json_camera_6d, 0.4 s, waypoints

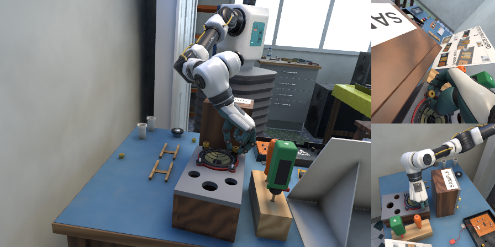R 142 69 727, -13 92 38, 97 20 -15, 14, tips 14 34 123, 24 62 125, 6 62 124, -9 43 56, -22 42 51. Base. Camera 456, 7 -93 -36
{"arm": {"position": [0.142, 0.069, 0.727], "rotation": [0.209, -0.345, 0.915, 0.969, 0.201, -0.145], "gripper": 0.014, "thumb": [0.014, 0.034, 0.123], "index": [0.024, 0.062, 0.125], "middle": [0.006, 0.062, 0.124], "ring": [-0.009, 0.043, 0.056], "little": [-0.022, 0.042, 0.051]}, "base": [0.000, 0.000, 0.000]}

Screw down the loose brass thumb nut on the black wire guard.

{"arm": {"position": [0.143, 0.069, 0.726], "rotation": [-0.200, -0.373, 0.906, 0.970, 0.052, 0.236], "gripper": 0.013, "thumb": [0.014, 0.034, 0.123], "index": [0.024, 0.061, 0.124], "middle": [0.006, 0.061, 0.124], "ring": [-0.009, 0.043, 0.056], "little": [-0.022, 0.042, 0.051]}, "base": [0.000, 0.000, 0.000]}
